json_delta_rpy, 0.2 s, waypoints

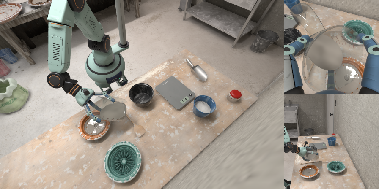R 424 -212 1025, 74 38 -56, 12 -89 -44, 120, tips 0 -64 147, 61 36 146, -61 32 146. Camera 810 -214 1637, -47 28 -84, 59 81 -6

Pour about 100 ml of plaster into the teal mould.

{"arm": {"position": {"x": -0.7, "y": 0.0, "z": 1.4}, "rotation": {"roll": 0.4, "pitch": -0.2, "yaw": 0.0}, "grip": 0.74, "thumb": {"thumb_x": 0.0, "thumb_y": 37.3, "thumb_z": -4.9}, "index": {"index_x": -47.9, "index_y": -27.8, "index_z": -4.4}, "middle": {"middle_x": 53.9, "middle_y": -27.8, "middle_z": -12.0}}}
